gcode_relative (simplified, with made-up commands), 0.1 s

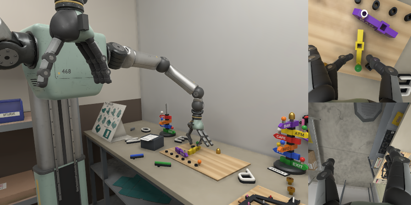R 444 -196 486, 0 0 -100, 0 100 0, 126, tips 0 -75 145, 23 74 147, 0 74 147, -23 74 147. L 311 630 64, -2 -17 -99, -100 9 1, 31, tips 0 26 145, 23 -101 131, 0 -24 146, -23 -102 130. Base. Camera 880 -448 485, -63 77 -13, 78 63 -4

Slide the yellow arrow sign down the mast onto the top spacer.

T2 G91 G1 X0.3 Y-0.3 Z-2.4 A0.0 B0.0 C0.0 S31.0
